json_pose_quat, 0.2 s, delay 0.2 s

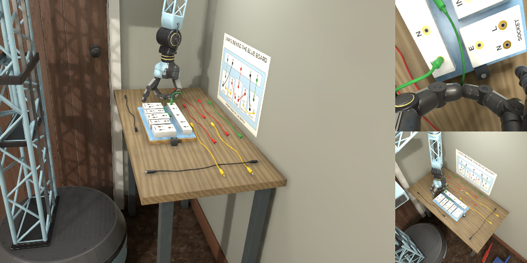R 500 93 57, -1 0 -100, -94 34 1, 0, tips 0 -10 158, 30 95 176, 0 8 162, -30 98 175. Camera 265 -1342 616, 24 86 -44, 97 -23 8
{"arm": {"position": [0.500, 0.093, 0.057], "rotation": [0.003, 0.576, -0.817, -0.002], "gripper": 0.000, "thumb": [0.000, -0.010, 0.158], "index": [0.030, 0.095, 0.176], "middle": [0.000, 0.008, 0.162], "ring": [-0.030, 0.098, 0.175]}}

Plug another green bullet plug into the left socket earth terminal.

{"arm": {"position": [0.500, 0.095, 0.059], "rotation": [0.004, 0.573, -0.820, -0.003], "thumb": [0.000, -0.007, 0.157], "index": [0.030, 0.102, 0.173], "middle": [0.000, 0.001, 0.157], "ring": [-0.030, 0.102, 0.173]}}
